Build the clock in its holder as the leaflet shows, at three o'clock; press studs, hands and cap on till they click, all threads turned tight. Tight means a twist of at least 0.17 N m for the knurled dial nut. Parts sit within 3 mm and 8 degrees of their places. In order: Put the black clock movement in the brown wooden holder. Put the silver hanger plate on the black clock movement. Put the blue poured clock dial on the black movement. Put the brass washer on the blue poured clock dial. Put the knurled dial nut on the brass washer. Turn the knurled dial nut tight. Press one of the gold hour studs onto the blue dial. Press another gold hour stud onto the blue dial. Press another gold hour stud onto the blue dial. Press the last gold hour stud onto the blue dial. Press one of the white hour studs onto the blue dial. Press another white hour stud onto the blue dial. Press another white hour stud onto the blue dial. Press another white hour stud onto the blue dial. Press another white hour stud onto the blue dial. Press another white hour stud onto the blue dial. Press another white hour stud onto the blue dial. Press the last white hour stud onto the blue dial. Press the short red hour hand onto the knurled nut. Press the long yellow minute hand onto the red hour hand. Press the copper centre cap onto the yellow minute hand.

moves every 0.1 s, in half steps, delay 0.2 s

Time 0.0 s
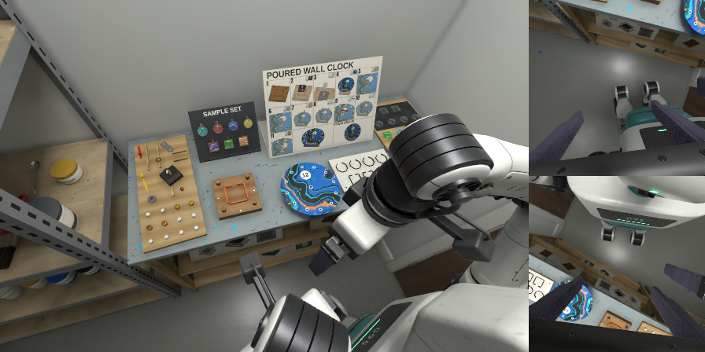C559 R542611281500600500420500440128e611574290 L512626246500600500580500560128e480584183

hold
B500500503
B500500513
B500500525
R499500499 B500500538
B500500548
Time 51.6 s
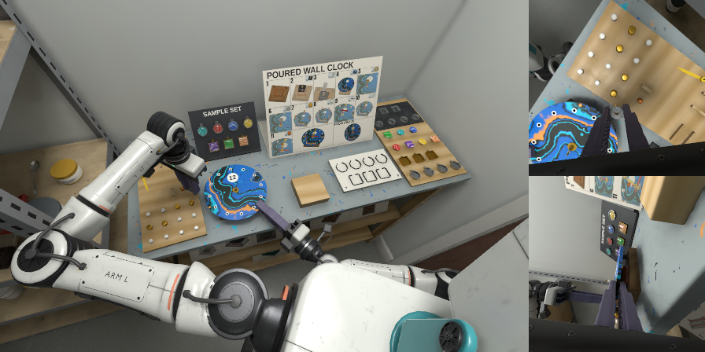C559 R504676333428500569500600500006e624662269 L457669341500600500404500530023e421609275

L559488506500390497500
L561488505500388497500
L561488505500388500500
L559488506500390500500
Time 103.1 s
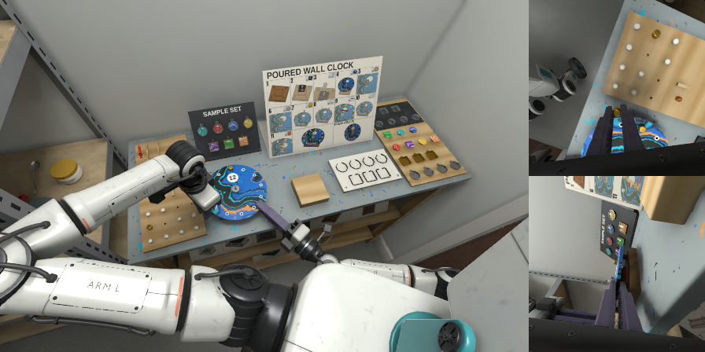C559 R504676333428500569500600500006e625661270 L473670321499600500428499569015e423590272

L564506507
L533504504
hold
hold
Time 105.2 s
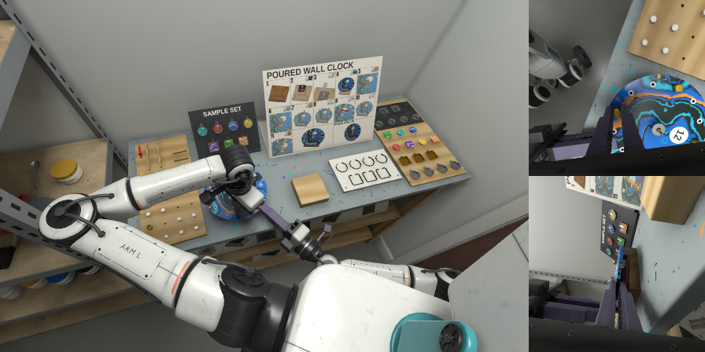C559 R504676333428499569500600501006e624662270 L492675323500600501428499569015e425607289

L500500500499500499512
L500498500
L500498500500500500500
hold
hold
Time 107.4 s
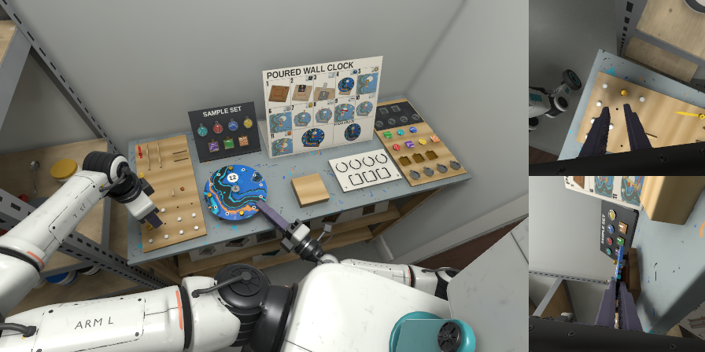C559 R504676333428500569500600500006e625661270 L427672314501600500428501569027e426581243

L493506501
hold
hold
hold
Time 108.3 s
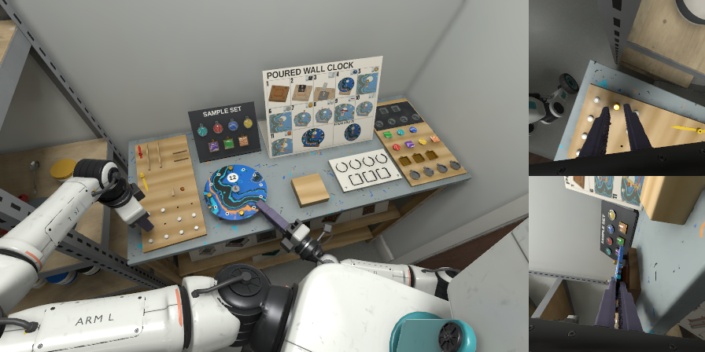C559 R504676333428500569500600500006e625661270 L423678314500600500428500569027e425582245

L499518501
hold
L500500500
hold
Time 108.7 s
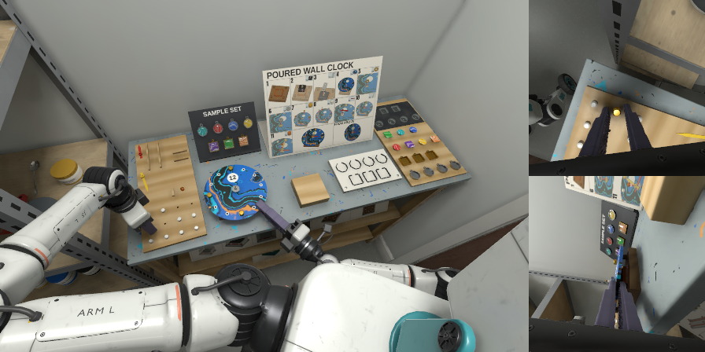C559 R504676333428500569500600500006e625661270 L423683314500600500428500569018e424583246

hold
hold
L500492500
L500484500
L500476500
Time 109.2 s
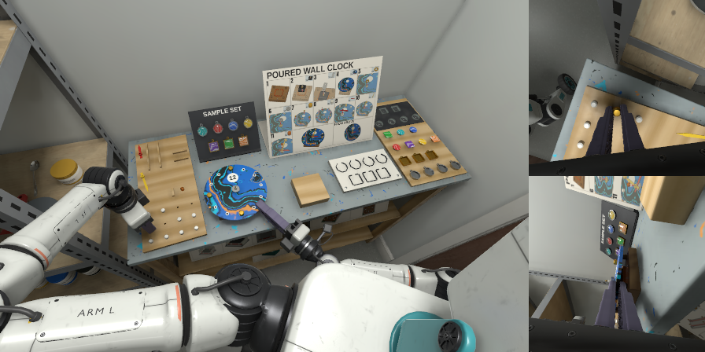C559 R504676333428500569500600500006e625661270 L423682314500600500428500569015e424583246

L503468500
L510442504
L525418511e507488484
L562424526e501494507
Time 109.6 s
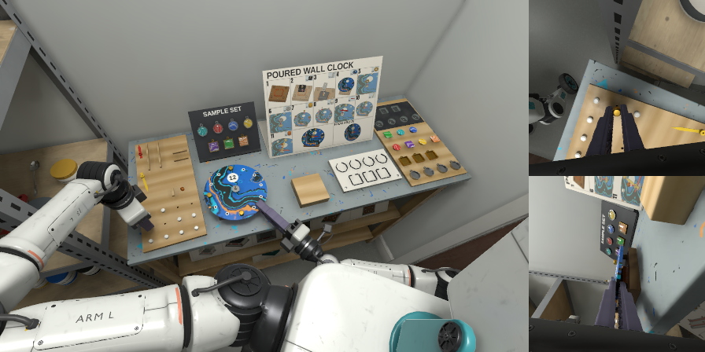C559 R504676333428500569500600500006e625661270 L424674315500600500428500569015e426580244

L597448542
L617476550
L624494552
L626502553
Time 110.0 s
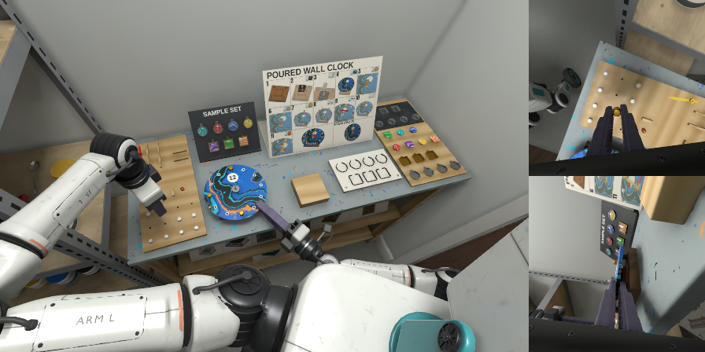C559 R504676333428500569500600500006e624661270 L443661322499600500428500569015e425580251

L626502553
L621502552e494584622
L616500549
L604500546
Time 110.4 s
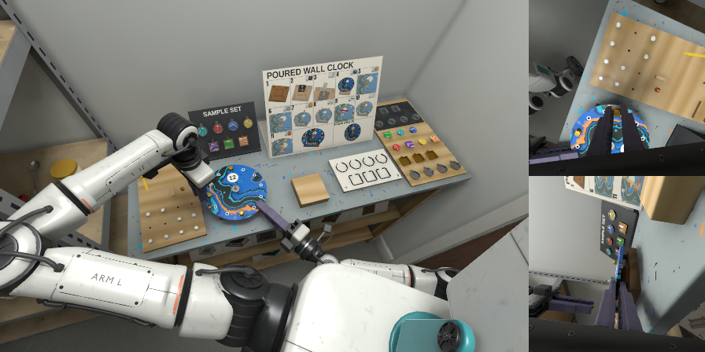C559 R504676333428500569500600500006e625661270 L470662333499600499428500569015e423592275

L593502540e550638619
L587504537e569608606
L595514542e576564597
L600526542e574528584
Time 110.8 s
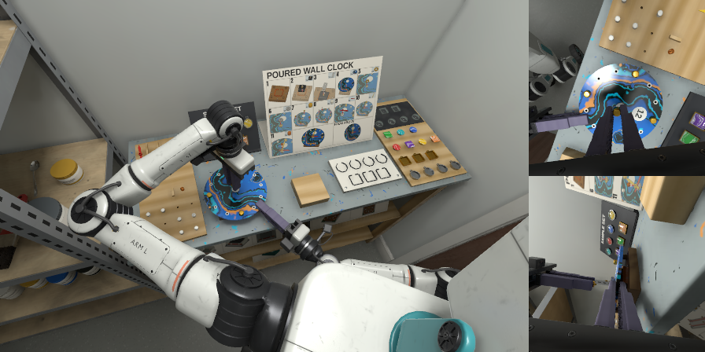C559 R504676333428500569500600500006e625661270 L491662342500600500428500569015e433619301

L573536532e546506550
L537544517e520504517
L511532506
hold
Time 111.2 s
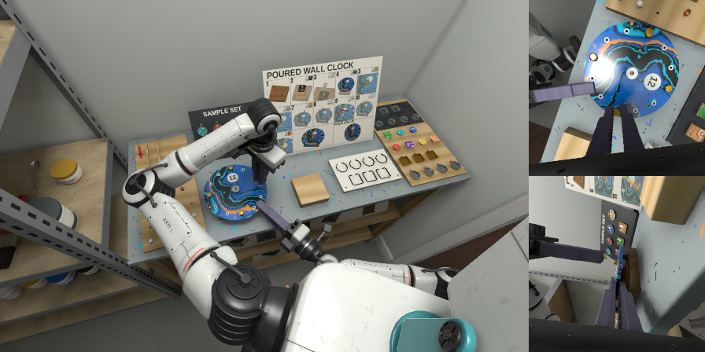C559 R504676333428500569500600500006e625661270 L506669349499600500428500569015e444624313

hold
L500500500
L500502500
L500506500
L500512500
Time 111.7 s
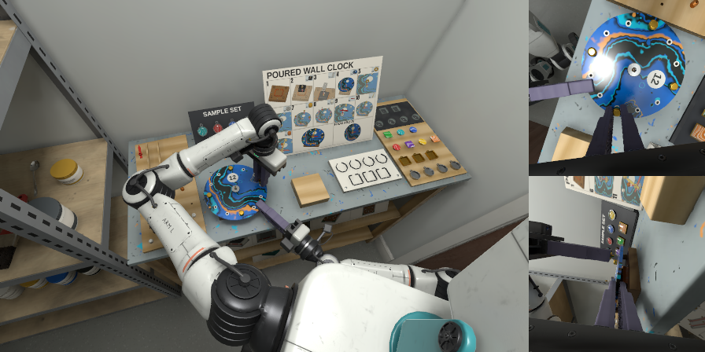C559 R504676333428500569500600500006e625661270 L507670349500600500428500569015e444624313

L499516499
L499516499
L500510500
hold
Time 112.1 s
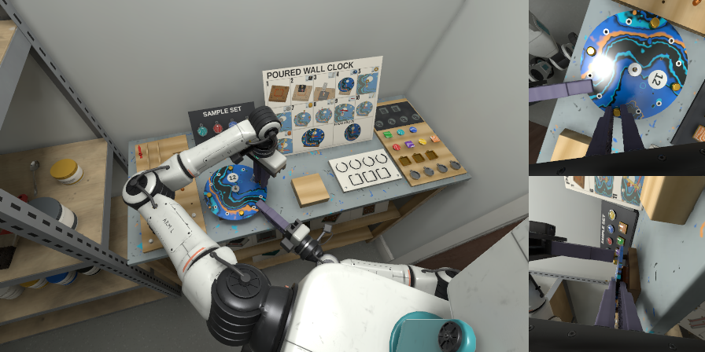C559 R504676333428500569500600500006e625661270 L506673349500600500428500569015e443625312

hold
hold
L500506500
L500510500
L500516500
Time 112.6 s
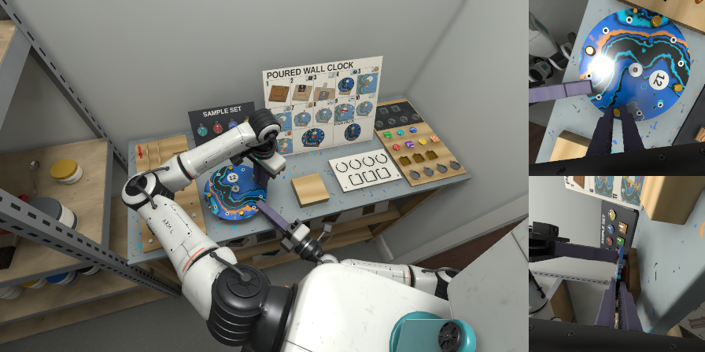C559 R504676333428500569500600500006e625661270 L507674349500600500428500569015e443625312

L500520500
L500520500
hold
hold
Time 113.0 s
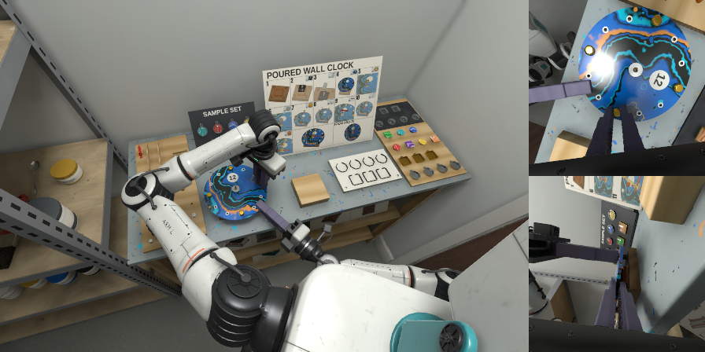C559 R504676333428500569499600500006e624662270 L507674349500600501428500569015e443625312

L500508500
L500500500499500501512
hold
L500498500
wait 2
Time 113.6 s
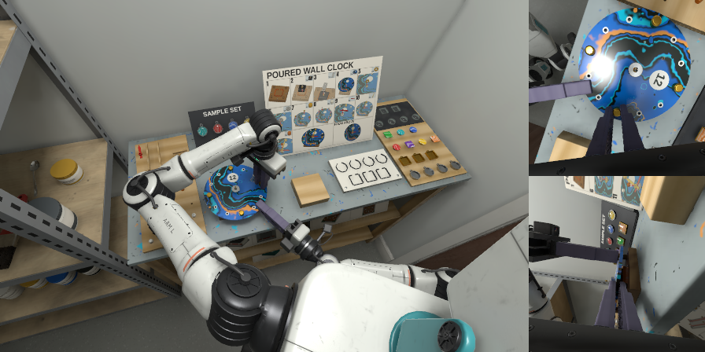C559 R504676333428500569500600500006e625661270 L507674349499600500428500569015e444625312

L500500500
L500498500
L500488500
L496474499
L473456487500500500497
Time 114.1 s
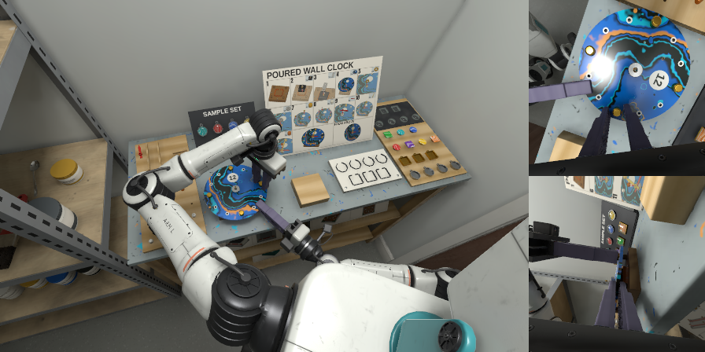C559 R504676333428500569500600500006e625661270 L506674349499600500428500569027e444625313

L444446471
L410468457
L386502444499500499500
L376518440
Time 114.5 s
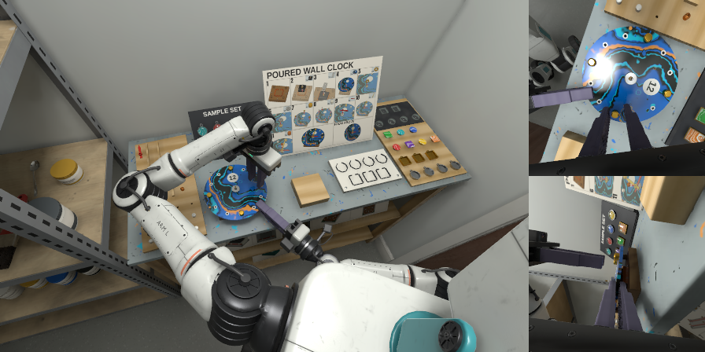C559 R504676333428500569500600500006e625661270 L498664345500600501428499569027e434617304

L376520440e444386347
L380522441e473400358
L387524446e492424378
L414526459
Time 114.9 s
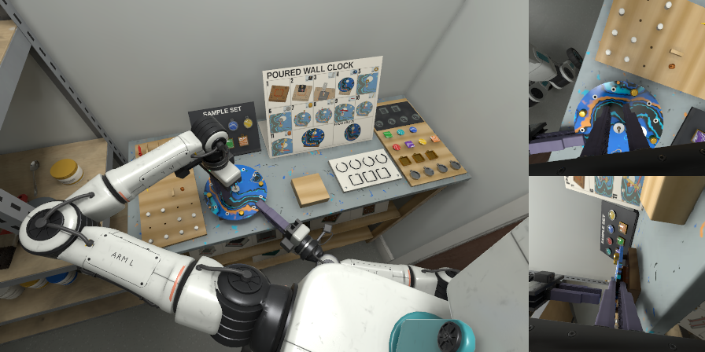C559 R504676333428500569500600500006e625661270 L471668332500600500428500569024e421595272

L446526474
L473516490
L490506496
hold
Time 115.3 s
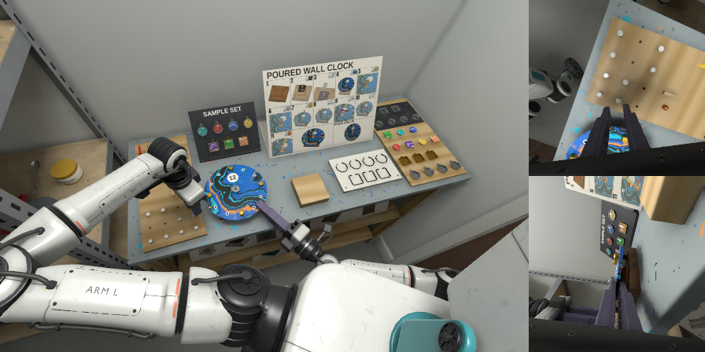C559 R504676333428500569500600500006e625661270 L455674324501600500428501569024e422588259

L500500500
L500502500
L500520503
L500538503
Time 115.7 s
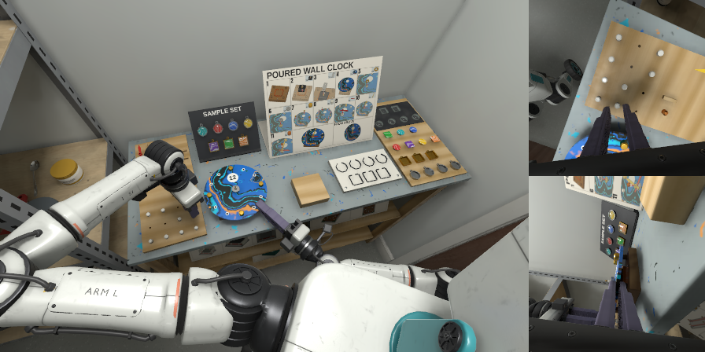C559 R504676333428500569500600500006e625661270 L455674324500600500428500569024e422587259

L499542501
L500534500500498500476
L500518500
L500506500501500501500
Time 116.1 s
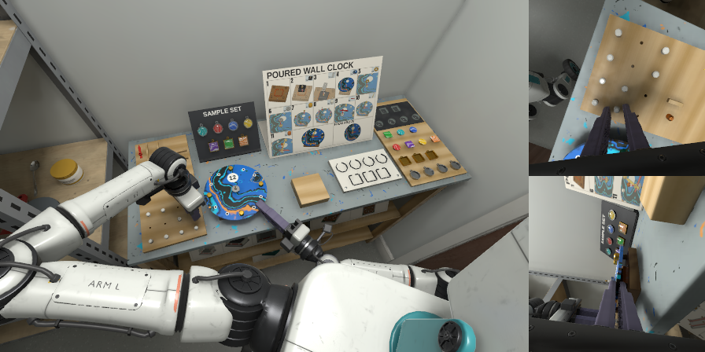C559 R504676333428500569500600500006e625661270 L455682325500600500427500569024e422589262

L500500500
hold
hold
L500498500
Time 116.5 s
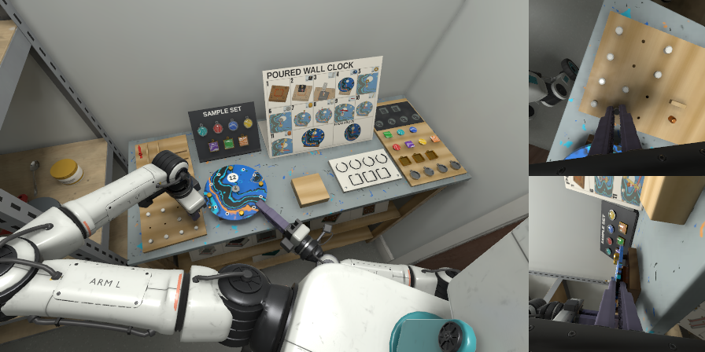C559 R504676333428500569500600500006e625661270 L455683325500600500427500569011e422588263

L500492500
L500484500
L500478500
L503470503
L510450521
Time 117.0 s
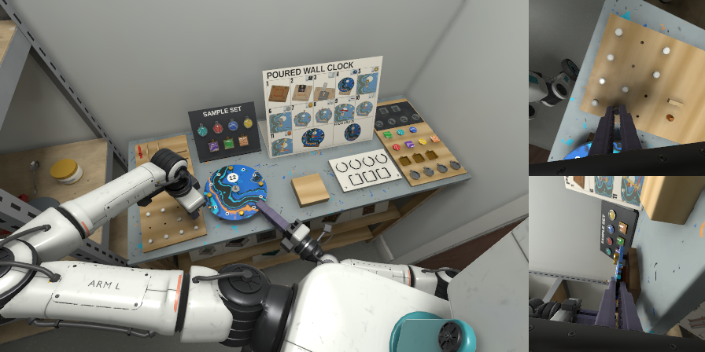C559 R504676333428500569500600500006e625661270 L455680325500600500427499569011e422588261

L521434544
L538450575
L550476602
L556496613
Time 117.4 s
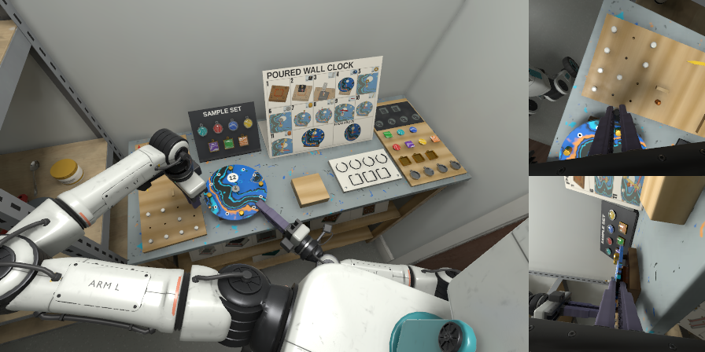C559 R504676333428500569500600500006e624661270 L459668334500600500427500569011e421592269

L553506605500500500500
L541514578
L525520551
L511514526
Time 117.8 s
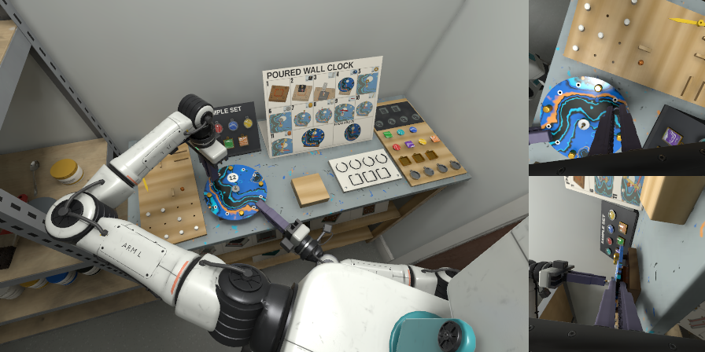C559 R504676333428500569500600500006e625661270 L470669355500600499427501569011e428612294

hold
hold
hold
L499506499
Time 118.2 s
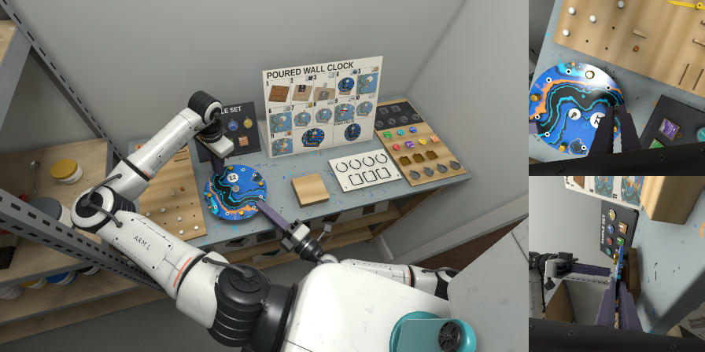C559 R504676333428500569500600500006e625661270 L472670358500600500427500569011e430614297

L499514499
L500516500
L500514500
L500510500
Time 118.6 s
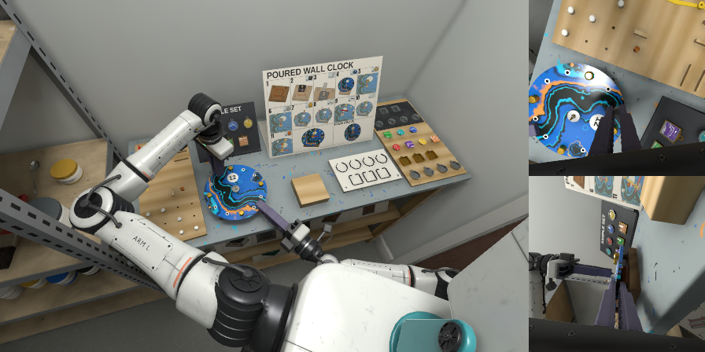C559 R504676333428500569500600500006e625661270 L472673358500600500427500569011e429614296

hold
hold
hold
L500506500
L500512500
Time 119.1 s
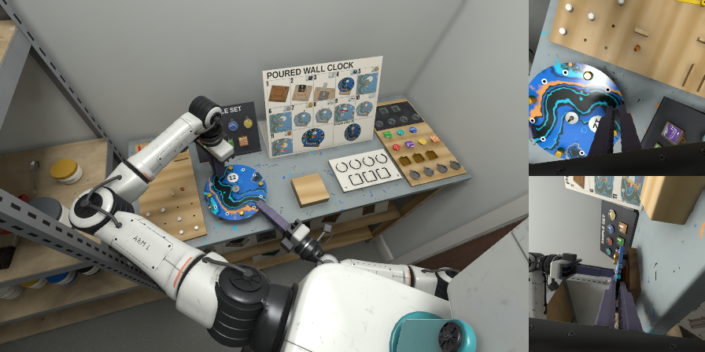C559 R504676333428500569500600500006e625661270 L472674358500600500427500569011e429614296

L500514500
L500518500
L500520500
hold
